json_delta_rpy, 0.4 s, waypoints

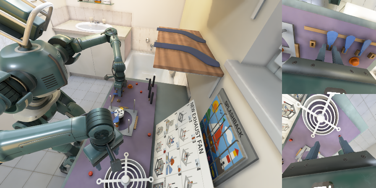R 510 -344 182, -1 0 -100, -58 -82 0, 63. L 419 153 41, 0 0 -100, 0 100 0, 21. Base. Camera 622 -532 675, -6 75 -66, 99 15 7

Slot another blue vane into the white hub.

{"right": {"position": {"x": 0.1, "y": 0.2, "z": -0.4}}, "left": {"position": {"x": -0.1, "y": -0.1, "z": -0.1}, "grip": 0.00}}
